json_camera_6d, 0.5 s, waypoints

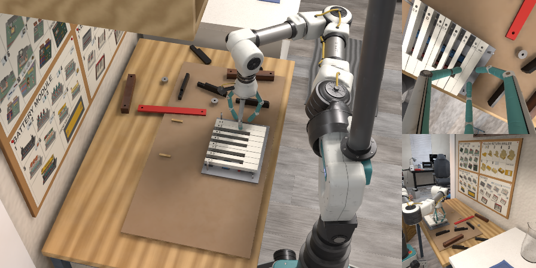R 141 -45 1921, -1 65 76, 23 -74 64, 40, tips 0 -28 200, 22 13 199, -23 13 199. Base. Camera 1513, -1 -64 -77
{"arm": {"position": [0.141, -0.045, 1.921], "rotation": [-0.974, -0.177, 0.145, 0.228, -0.736, 0.637], "gripper": 0.040, "thumb": [0.000, -0.028, 0.200], "index": [0.022, 0.013, 0.199], "middle": [-0.023, 0.013, 0.199]}, "base": [0.000, 0.000, 0.000]}

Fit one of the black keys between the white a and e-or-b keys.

{"arm": {"position": [0.140, -0.074, 1.887], "rotation": [-0.974, -0.177, 0.145, 0.228, -0.737, 0.636], "gripper": 0.040, "thumb": [0.000, -0.027, 0.200], "index": [0.022, 0.013, 0.199], "middle": [-0.022, 0.013, 0.199]}, "base": [0.000, 0.000, 0.000]}
